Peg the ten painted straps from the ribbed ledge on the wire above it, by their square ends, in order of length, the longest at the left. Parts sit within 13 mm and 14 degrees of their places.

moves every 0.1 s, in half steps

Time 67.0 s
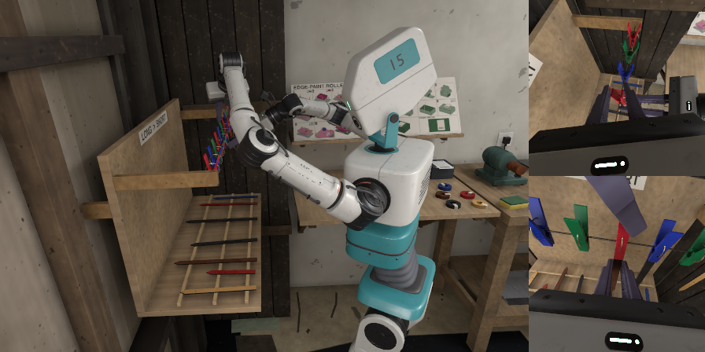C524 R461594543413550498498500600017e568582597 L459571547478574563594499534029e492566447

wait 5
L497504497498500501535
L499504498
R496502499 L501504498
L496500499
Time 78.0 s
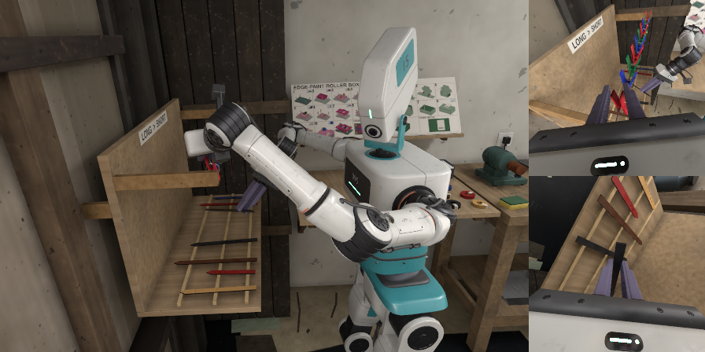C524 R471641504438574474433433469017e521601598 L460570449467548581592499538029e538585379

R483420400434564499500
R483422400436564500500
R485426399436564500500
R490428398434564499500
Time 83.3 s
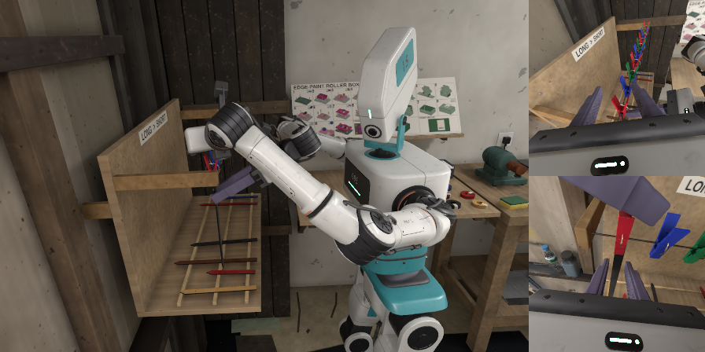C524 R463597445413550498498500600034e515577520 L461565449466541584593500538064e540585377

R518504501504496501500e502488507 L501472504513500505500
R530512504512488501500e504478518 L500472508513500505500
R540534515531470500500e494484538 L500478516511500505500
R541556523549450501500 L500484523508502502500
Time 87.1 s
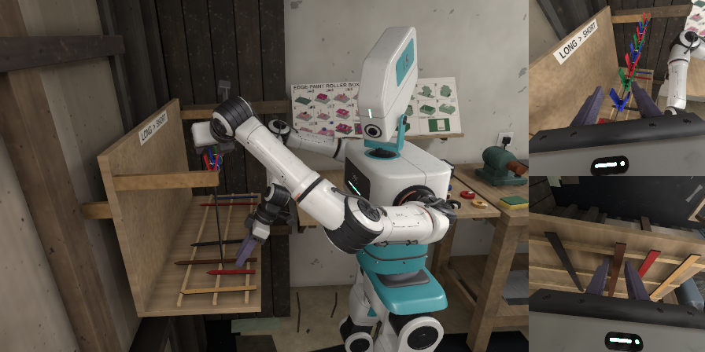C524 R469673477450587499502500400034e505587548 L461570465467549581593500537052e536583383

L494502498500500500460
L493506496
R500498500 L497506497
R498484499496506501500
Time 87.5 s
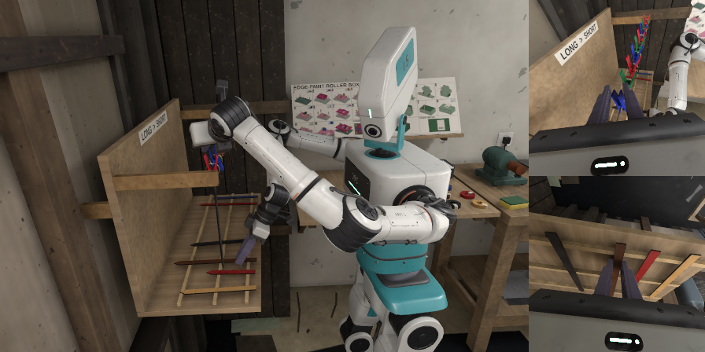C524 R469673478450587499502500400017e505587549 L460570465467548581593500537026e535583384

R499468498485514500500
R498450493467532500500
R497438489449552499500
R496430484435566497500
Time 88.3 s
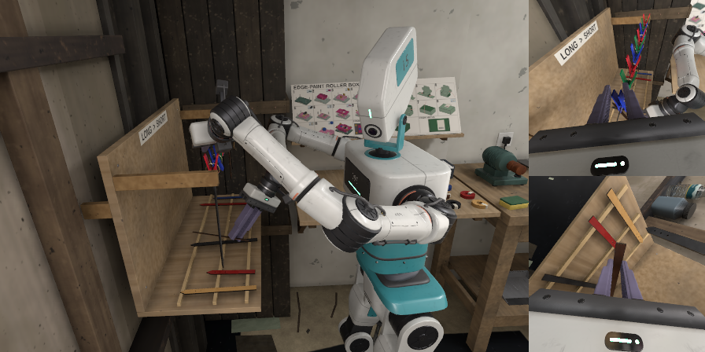C524 R468646472440576475437436456017e507585564 L460570465468548581593500537026e535583384

R493418478426574499500
R491420479426574497500
R491422479426574497500
R491426479426574499500
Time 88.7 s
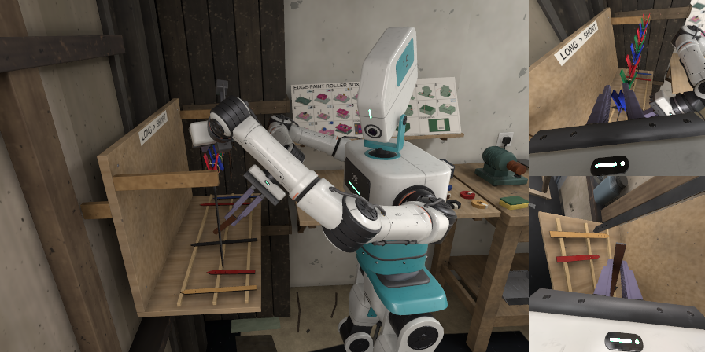C524 R466628468426563474432434533017e507585560 L460570465468548581593500537026e535583384

R493430480426576499500
R493436480426576499500
R493442480428572500500
R494452482436564500500e509480432
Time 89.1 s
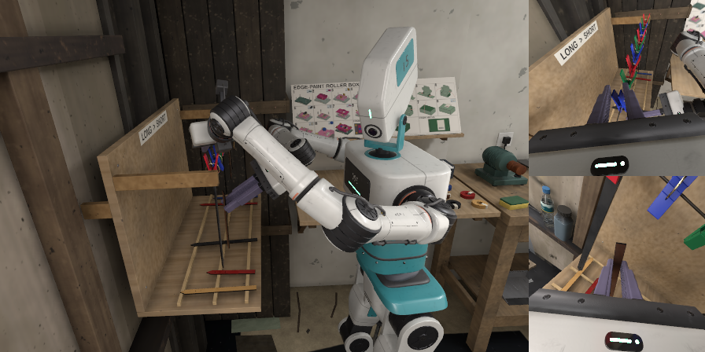C524 R465613464416552488469471590017e506585545 L460570465468548581593500537026e535583384

R496460484446552500500e520458447
R496468491465536501500e523452467
R497476495480520499500e515470483
R499486498
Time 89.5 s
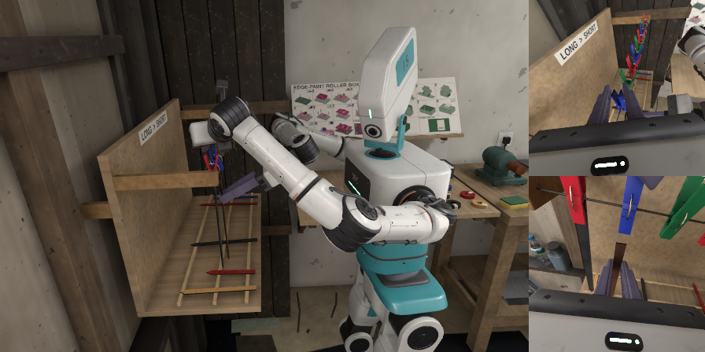C524 R464606461413550498497499600017e510577537 L460570465468548581593499537026e535583384

hold
hold
hold
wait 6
R498492499
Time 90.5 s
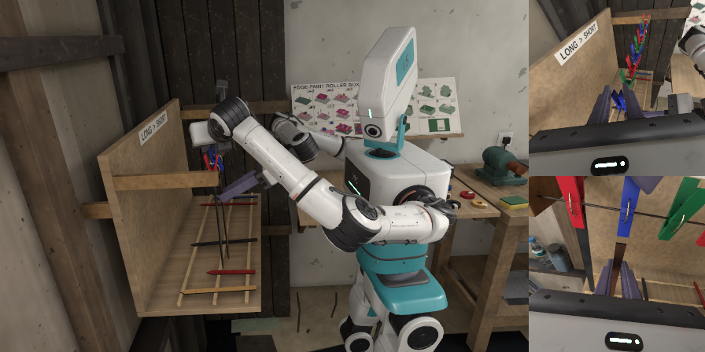C524 R464606461414550498497500600017e510577537 L460570465468548581593499537026e535583384

R498480499
R496466499
R496460499
R498468499
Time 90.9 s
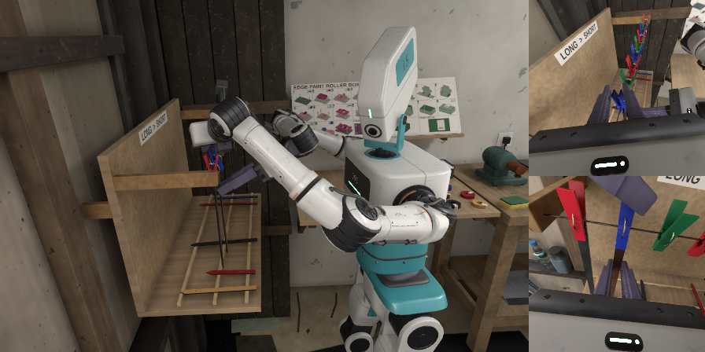C524 R463599461414550498497500600017e511574537 L460570465468548581593499537026e535583384

R498480499
R498490499
hold
hold
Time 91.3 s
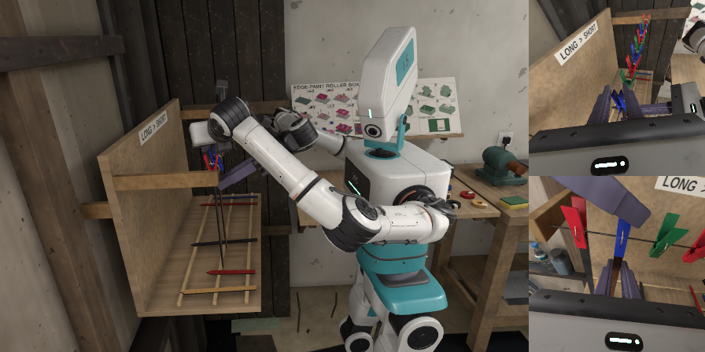C524 R463596461413550498497500600017e512573537 L460570465468548581593499537026e535583384

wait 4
R498500499 L501506498498498499538
R496500499 L502506499
L504506499
hold
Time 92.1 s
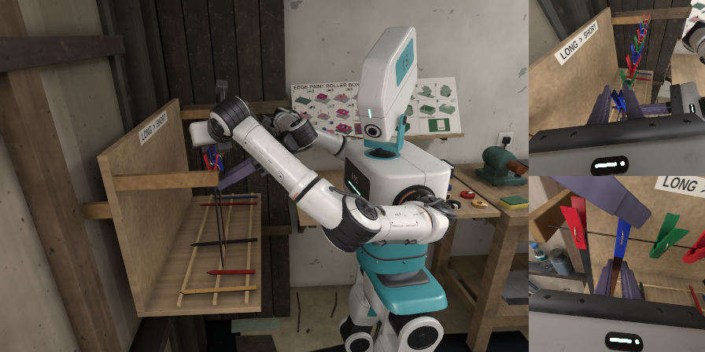C524 R463596461413550498497500600017e512573537 L460570465468549581593499537030e535583384

L502504499498498501500
hold
hold
hold
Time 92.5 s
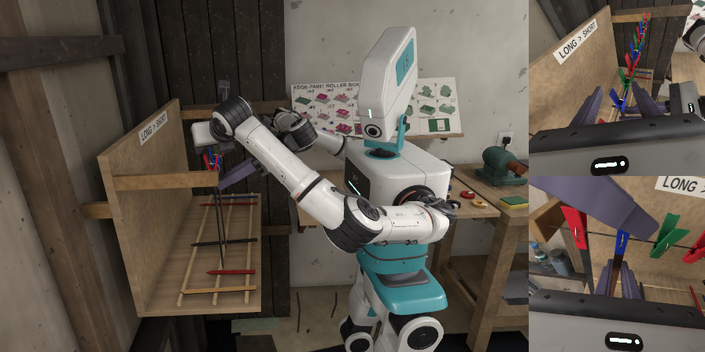C524 R463596461413550498497500600017e512573537 L460570465467549581593500538064e536583383

hold
hold
R500502500500500500517 L500498500502500501500
L500494500504500501500
L500488500506500502500
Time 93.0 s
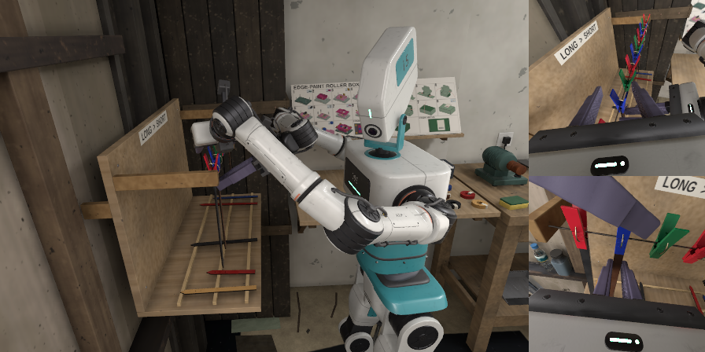C524 R463596461413550498497500600029e512573537 L460569465467547581593500538064e536583383

L500482500507500504500
L500480500509500504500
R502500501 L499478502511500505500
R514504502502498499500 L499476502511500505500
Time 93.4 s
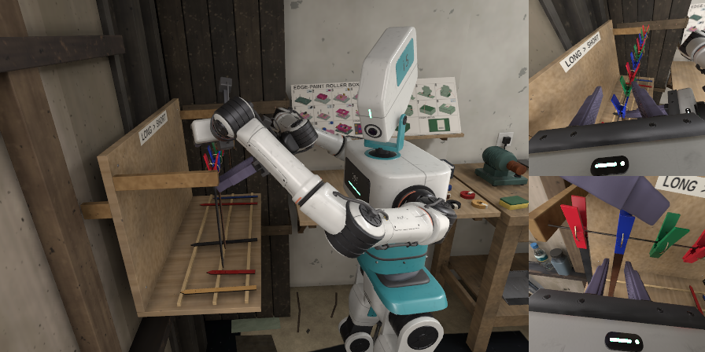C524 R463597461413550498497499600034e512573537 L460565465465540585593500538064e536584382

R531510506508492500500e509482513 L499476502512500503500
R541532525527474501500e508476548 L500478506510502503500
R541554550543456501500e499492582 L501478511509500504500
R527564577554446500500e495510614 L499482518507500504500
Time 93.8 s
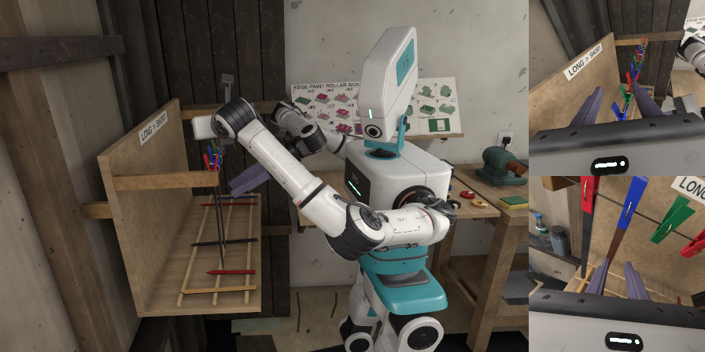C524 R472605469415551489473476593034e512570547 L461560467464533587593500538064e536585381

R514564595558442499500e503522637 L499490520
R506562605561442497500e513540648 L498494522502502501500
R504558611558444499500 L500498525
R501556614558444499500 L500502525
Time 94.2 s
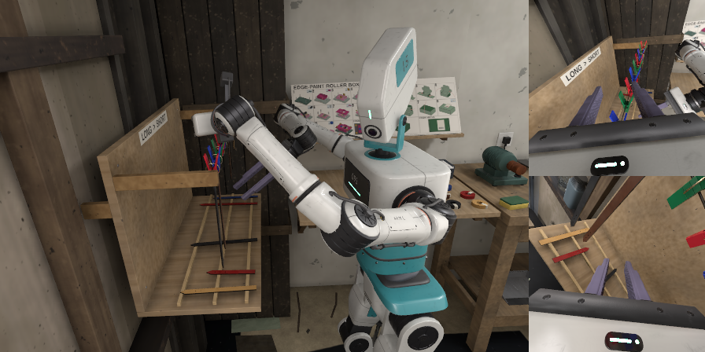C524 R473618492422559477440442555034e516578578 L460559472465532588593500537064e535585383

R499554615558444499500 L500504525498500499500
R496556617558444499500 L500506523496502499500
R494556616558444501500 L500506523496502499500
R495558614558444501500e585548586 L500506523496500499500
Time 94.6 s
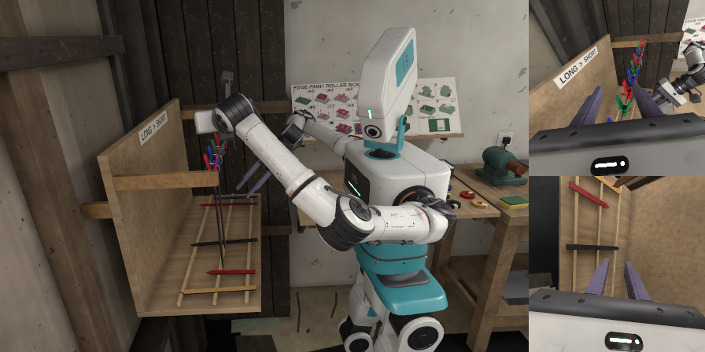C524 R472631518433570474429430497034e532591606 L460560477466534588593500536064e533584386

R497560615558442499500e580540564 L500504523
R497560615560442499500 L501504521498502499500
R495564614562440502500 L500504516
R495566612562440502500 L499504510498500499500
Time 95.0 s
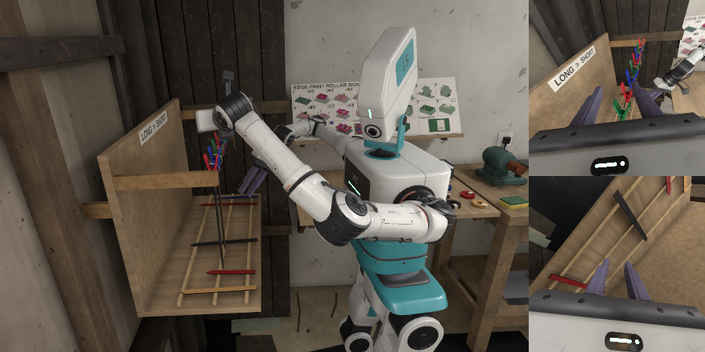C524 R472645543444580480444445438034e549600618 L460561481467536587594500535064e532583389

R496566611564440500500 L500502506
R496562611564440500500
R496560609560440499500
R497554598552448499500
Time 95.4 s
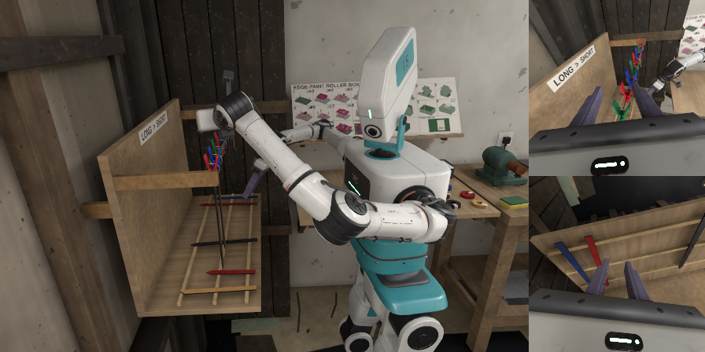C524 R471658567450586494480482404034e558606622 L460561482467536587593500536064e532582389

R495542581543460501500
R494532554529474501500
R495522528516486500500
R497510512
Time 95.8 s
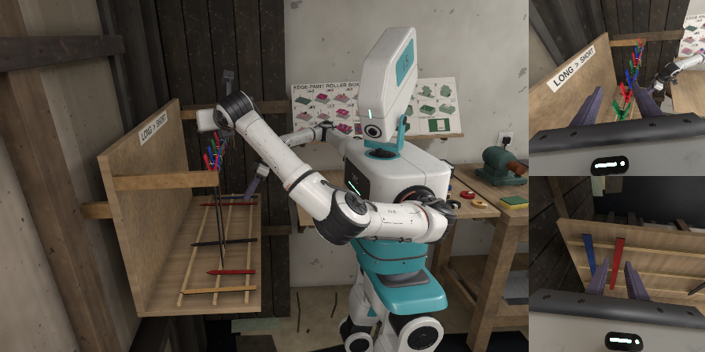C524 R470665577450587501498500400034e562609623 L460561482467536587593500536064e532582389

R497502503502498501500
hold
R501500498
R501502498
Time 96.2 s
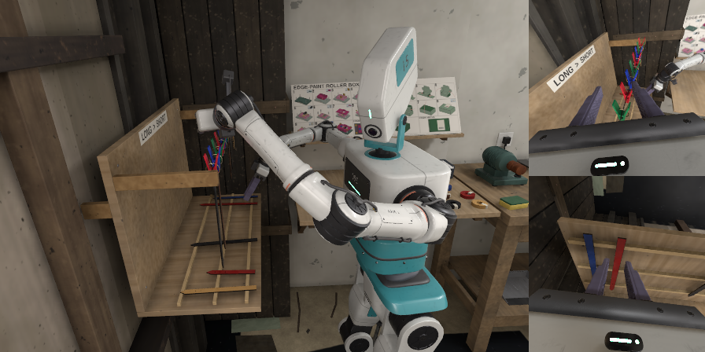C524 R470665577450587501498500400034e562609623 L460561482467536587593500536064e532582389

R496508499 L500506500497500497500
R492516498 L500512500493500496500
R488528499 L500518500489498495500
R486534498 L499524498485496494500
